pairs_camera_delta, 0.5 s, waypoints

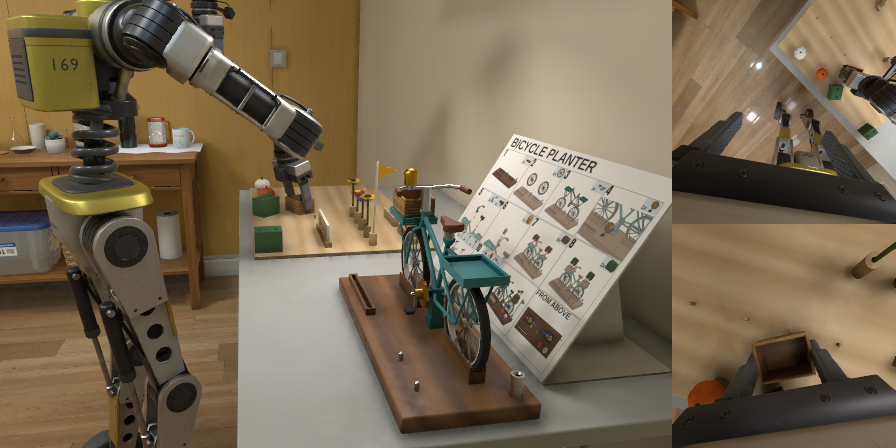R -96 -60 1404, 19 87 45, 62 26 -75, 65. L -341 -425 1406, -1 95 30, 65 24 -72, 110. Base. Camera 404, 1 -95 -30

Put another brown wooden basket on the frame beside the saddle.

R: position x=+0 y=-14 z=-4 rotation rx=+0.1 ry=+0.1 rz=+0.0 grip=-10 | base forward=+0 left=+0 turn_left=+0.0
